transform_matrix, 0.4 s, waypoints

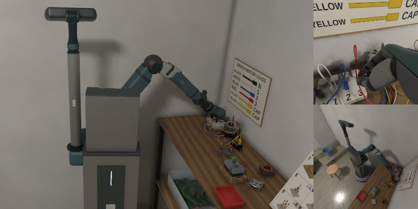R 267 -634 83, 59 -27 -76, -45 -89 -3, 1, tips 16 35 123, 16 58 125, 7 45 63. Base. Camera -1495 -14 943, 91 -12 -40, -10 -99 7
matrix: 0.674 -0.448 0.588 0.267 -0.363 -0.893 -0.265 -0.634 0.644 -0.034 -0.764 0.083; gripper: 0.001; thumb: 0.016 0.035 0.123; index: 0.016 0.058 0.125; middle: 0.007 0.045 0.063
base: 0.000 0.000 0.000

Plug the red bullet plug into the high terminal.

matrix: 0.672 -0.448 0.590 0.276 -0.371 -0.893 -0.255 -0.643 0.641 -0.048 -0.766 0.057; gripper: 0.000; thumb: 0.016 0.042 0.121; index: 0.017 0.051 0.122; middle: 0.006 0.044 0.063
